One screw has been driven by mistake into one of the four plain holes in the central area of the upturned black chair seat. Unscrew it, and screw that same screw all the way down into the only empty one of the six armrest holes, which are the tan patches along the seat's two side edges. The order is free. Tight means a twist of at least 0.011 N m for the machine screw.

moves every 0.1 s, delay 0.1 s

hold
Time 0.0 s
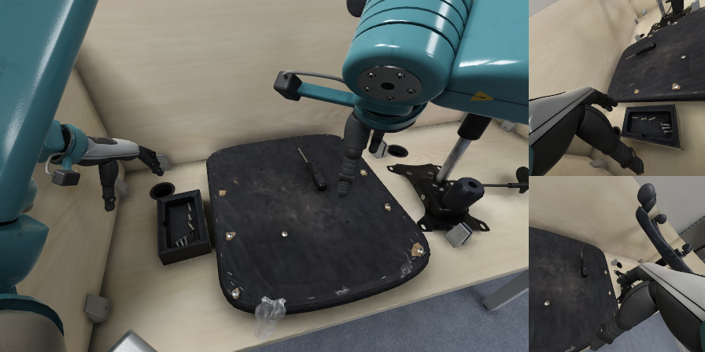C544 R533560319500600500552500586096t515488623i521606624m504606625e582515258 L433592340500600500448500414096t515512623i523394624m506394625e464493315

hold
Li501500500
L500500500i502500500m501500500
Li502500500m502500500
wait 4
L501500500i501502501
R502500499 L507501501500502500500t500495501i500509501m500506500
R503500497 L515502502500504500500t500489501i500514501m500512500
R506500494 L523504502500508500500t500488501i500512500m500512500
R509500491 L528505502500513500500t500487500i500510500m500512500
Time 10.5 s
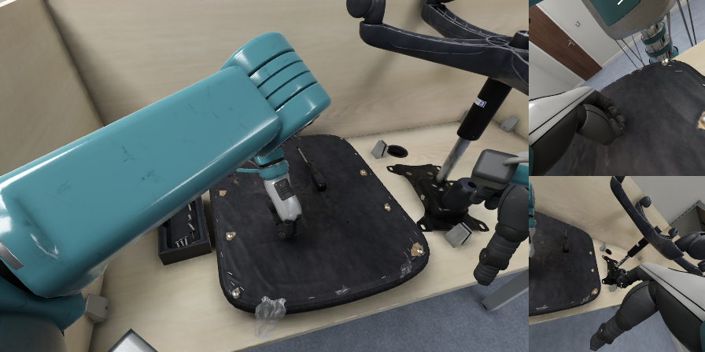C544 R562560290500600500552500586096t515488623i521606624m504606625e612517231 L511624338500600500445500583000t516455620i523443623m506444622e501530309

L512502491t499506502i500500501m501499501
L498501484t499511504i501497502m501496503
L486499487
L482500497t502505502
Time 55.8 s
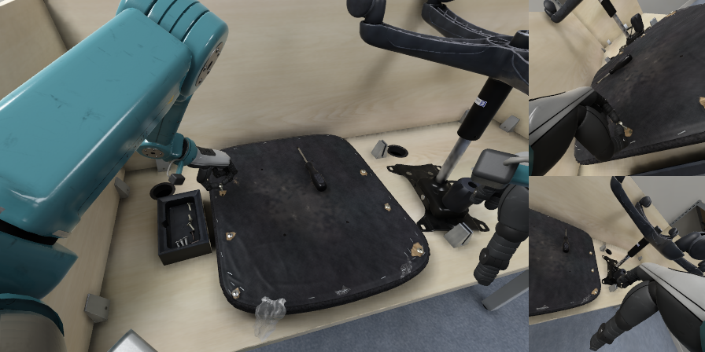C544 R562560290500600500552500586096t515488623i521606624m504606625e612517231 L470620368505600503417506445001t518466606i519444608m507456565e475519324

L500500500500500500500
hold
L500500500
hold
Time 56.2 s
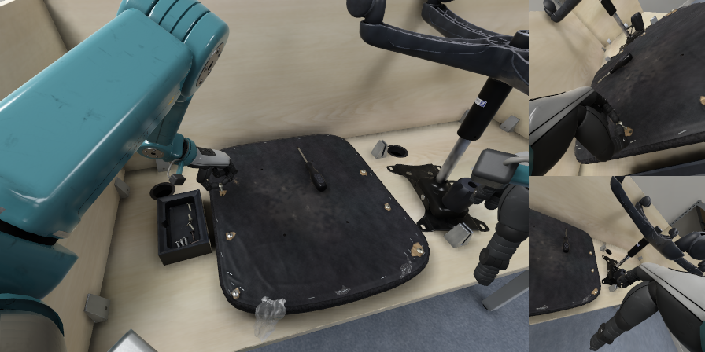C544 R562560290500600500552500586096t515488623i521606624m504606625e612517231 L470620368505600503417505445001t518466606i519444608m507456565e475519324

hold
hold
L500502500
L500505500
L500506500
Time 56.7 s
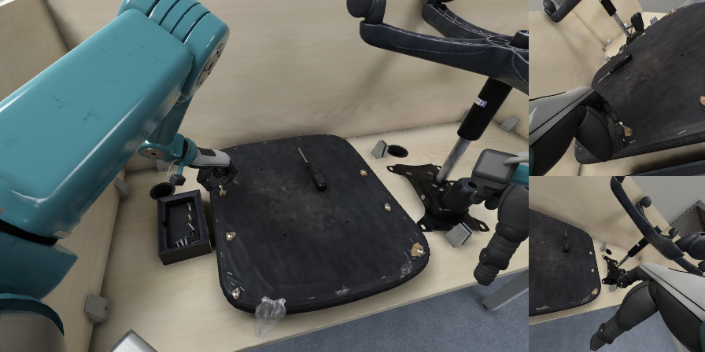C544 R562560290500600500552500586096t515488623i521606624m504606625e612517231 L470621368505600503417505445001t518466606i519444608m507456565e475520324

L500505500
L500504500
L500503500
L500502500
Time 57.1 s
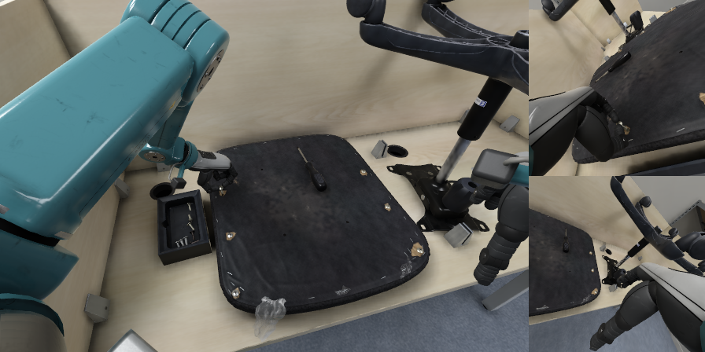C544 R562560290500600500552500586096t515488623i521606624m504606625e612517231 L470623368505600503417505445001t518466606i519444608m507456565e475521325

hold
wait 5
L500501500
L500503500499499500500
hold
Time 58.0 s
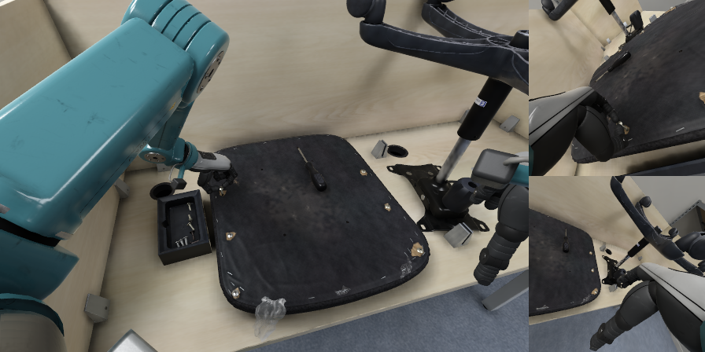C544 R562560290500600500552500586096t515488623i521606624m504606625e612517231 L470624368505600503417505445001t518466606i519444608m507456565e475522325

hold
L500501500
L500502500
hold
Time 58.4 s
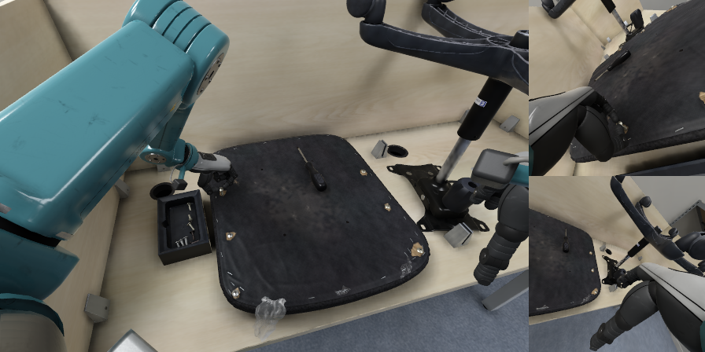C544 R562560290500600500552500586096t515488623i521606624m504606625e612517231 L470625368505600502417505444001t518466606i519444608m507456565e475522325

L500502501
hold
hold
hold
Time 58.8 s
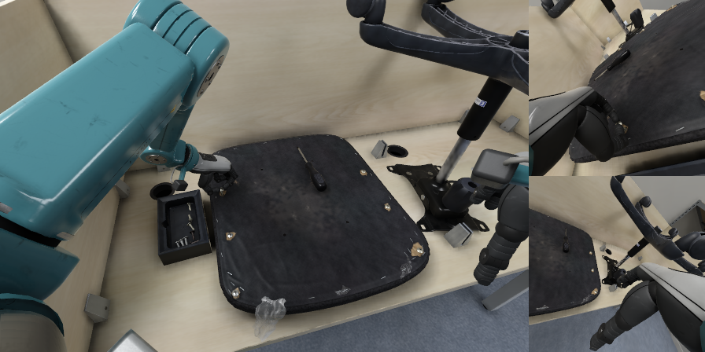C544 R562560290500600500552500586096t515488623i521606624m504606625e612517231 L470625368505600502417505444001t518465606i518443608m507456565e474523325

hold
hold
L500499499
L500498499
hold
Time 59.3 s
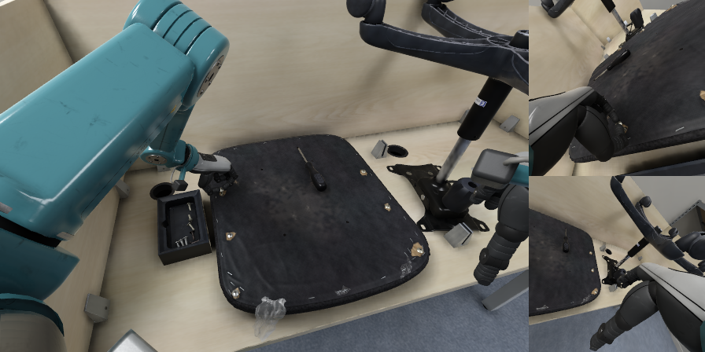C544 R562560290500600500552500586096t515488623i521606624m504606625e612517231 L471625368505600502417505444000t518465606i518443608m507456565e475522325

L501497499
hold
hold
hold
